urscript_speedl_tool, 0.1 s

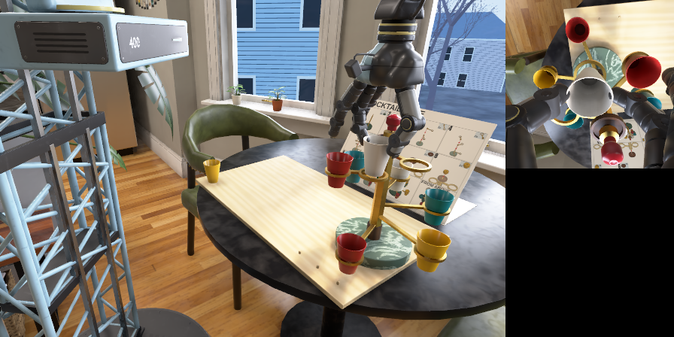R 241 206 592, 0 100 0, -44 0 90, 49, tips 0 -38 176, 30 95 176, 0 35 178, -30 95 176. Base. Camera 513, 0 41 91, 100 1 0

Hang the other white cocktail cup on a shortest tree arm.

speedl(in_tool([0.004, 0.004, 0.088, 0.00, 0.00, 0.00]), a=5)
rq_move(198)
set_thumb([0.000, 0.000, 0.000])
set_index([0.000, 0.000, 0.000])
set_middle([0.000, 0.000, 0.000])
set_ring([0.000, 0.000, 0.000])
set_base([0.000, 0.000, 0.00])
